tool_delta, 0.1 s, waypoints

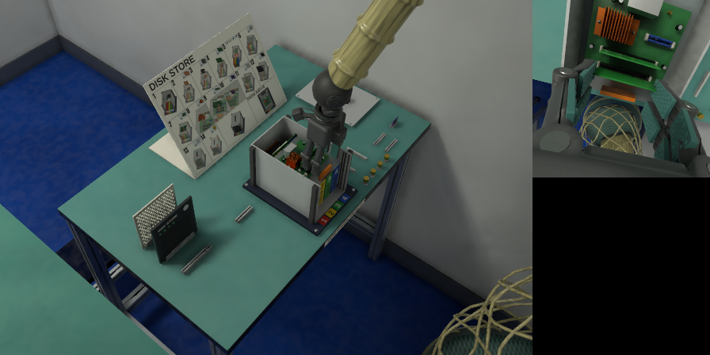R 137 1015 905, -3 100 2, 64 0 76, 66. Base. Camera 1187, 0 77 64, 100 0 0

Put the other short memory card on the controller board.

R500500506500500500491
